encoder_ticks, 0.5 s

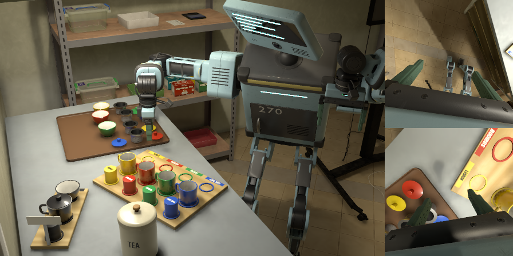R joints -44 70 81 130 89 -96 -92, 291 -499 854, 0 0 -100, 93 37 0, 82. L joints 149 48 -82 118 -60 105 -104, 391 203 1058, 0 0 -100, 0 -100 0, 110. Torso joints 326. Base. Camera 1640 151 1654, -84 -29 -46, -33 94 0
1549,2840,2966,3524,3056,960,1004,82,3743,2595,1119,3396,1364,3244,862,110,326,0,0,2048

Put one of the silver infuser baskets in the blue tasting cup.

1559,2715,2982,3424,3024,932,936,82,3743,2595,1119,3396,1363,3244,861,110,326,0,0,2048
